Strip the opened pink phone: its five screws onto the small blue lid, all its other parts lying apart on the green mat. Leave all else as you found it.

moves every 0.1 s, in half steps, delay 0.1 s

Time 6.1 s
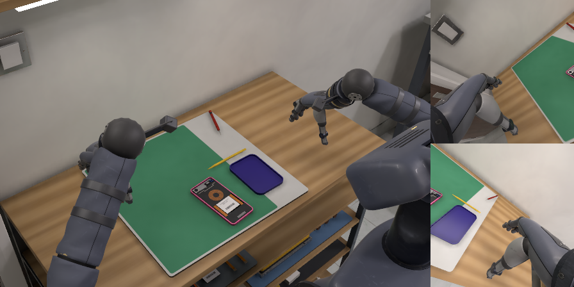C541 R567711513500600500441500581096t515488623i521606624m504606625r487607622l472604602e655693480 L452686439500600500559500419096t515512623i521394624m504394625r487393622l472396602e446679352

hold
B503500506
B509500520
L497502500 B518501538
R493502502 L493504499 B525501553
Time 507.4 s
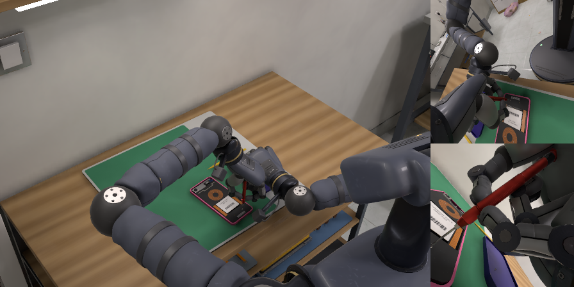C541 R527736505475564573448428545000t535565602i521542564m505540564r490538559l478538555e631712476 L523733469485599506401485506000t518463606i519443608m506454562r490457556l478458551e458677410

hold
hold
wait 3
L500498500
L500496500503500500500
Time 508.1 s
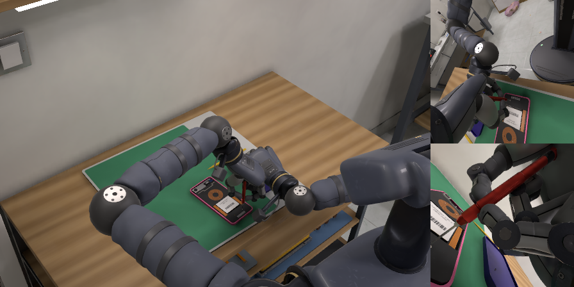C541 R527736505475564573448428545000t535565602i521542564m505540564r490538559l478538555e631712476 L523732469485599506401485505000t518463606i519443608m506454562r490457556l478458551e458676409

hold
L500500500500502500500
L500502500500502500500
L502502501500498500500
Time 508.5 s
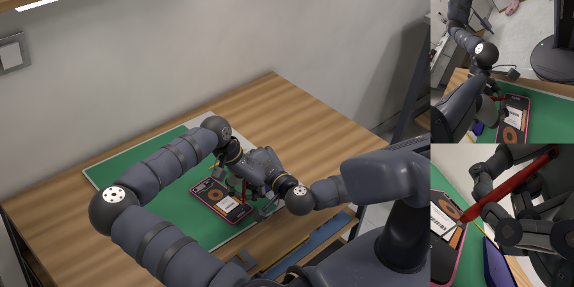C541 R527736505475564573448428545000t535565602i521542564m505540564r490538559l478538555e631712476 L523732469485599507401485506000t518463606i519443608m506454562r490457556l478458551e458676409

L500500500500494500500
L500500500500494500500
L500500500500494500500
L500500500500494500500
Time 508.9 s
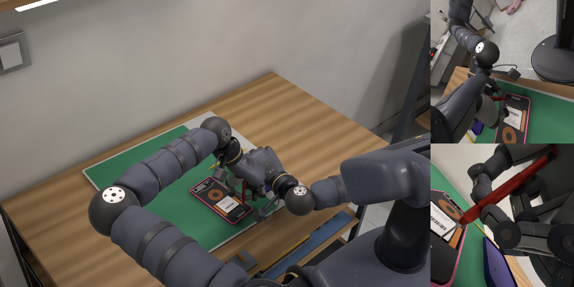C541 R527736505475564573448428545000t535565602i521542564m505540564r490538559l478538555e631712476 L523732469485599506401485503000t518463606i519443608m506454562r490457556l478458551e458676409

hold
L500500500500496500500
hold
Lt500493497i501506497
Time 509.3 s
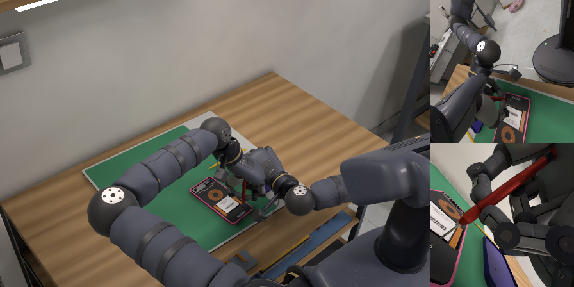C541 R527736505475564573448428545000t535565602i521542564m505540564r490538559l478538555e631712476 L523732469485599505401485499000t518463606i519443608m506454562r490457556l478458551e457676408

hold
hold
hold
hold
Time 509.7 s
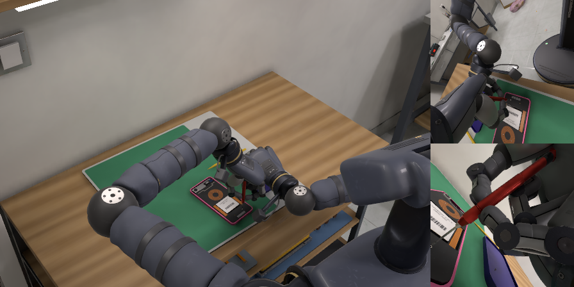C541 R527736505475564573448428545000t535565602i521542564m505540564r490538559l478538555e631712476 L523732469485599505401485499000t518463606i519443608m506454562r490457556l478458551e457676408

hold
L500500500500496500500
L500500500500494500500
L500502500500494500500
L500502500500494500500
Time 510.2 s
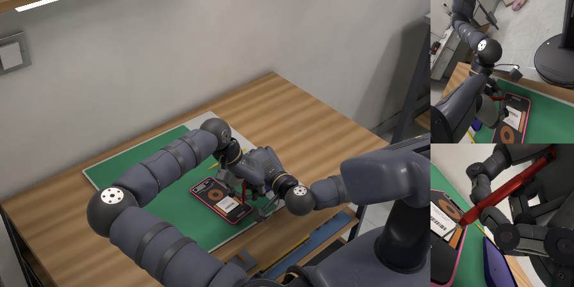C541 R527736505475564573448428545000t535565602i521542564m505540564r490538559l478538555e631712476 L523732469485599505401485496000t518463606i519443608m506454562r490457556l478458551e457676408

L498502499500492500500
L498502499500490500500
L498502499500488500500
L498504499500488500500
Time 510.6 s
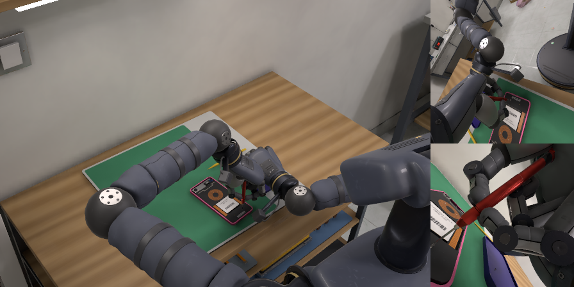C541 R527736505475564573448428545000t535565602i521542564m505540564r490538559l478538555e631712476 L523733469485599504402485489000t518463606i519443608m506454562r490457556l478458551e457676407

L499504502500486500500
L499504502500482500500
L498504499500480500500
L498504499500476500500
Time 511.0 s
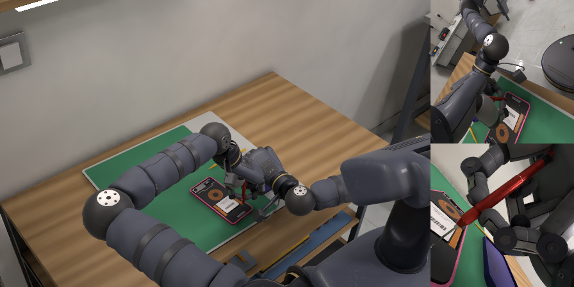C541 R527736505475564573448428545000t535565602i521542564m505540564r490538559l478538555e631712476 L523733469484599502404485478000t518463606i519443608m506454562r490457556l478458551e456675406

L497504500500472500500e495484491
L497504500499470502500
L497504500499470502500
L498504499500470500500
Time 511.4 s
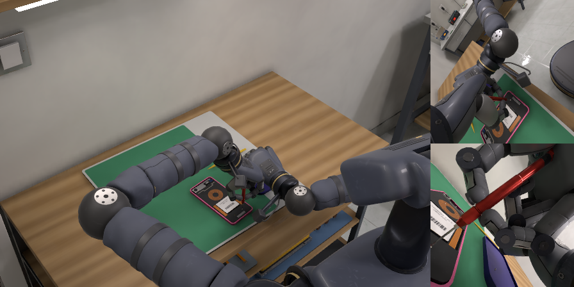C541 R527736505475564573448428545000t535565602i521542564m505540564r490538559l478538555e631712476 L522733469484599498410485458000t518463606i519443608m506454562r490457556l478458551e455672404

L497504500500470500500
L498504499500476500500
L500504500502484501500
hold
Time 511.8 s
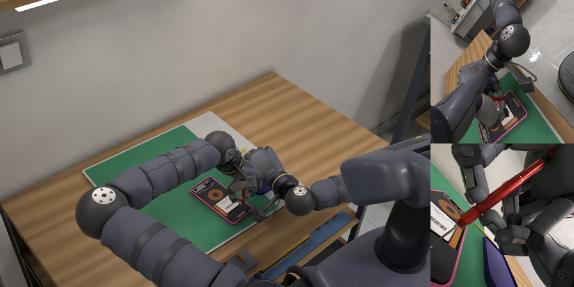C541 R527736505475564573448428545000t535565602i521542564m505540564r490538559l478538555e631712476 L522733469485599496420485442000t518463606i519443608m506454562r490457556l478458551e454670403

hold
hold
hold
L497504500500494500500
L497504500500486500500
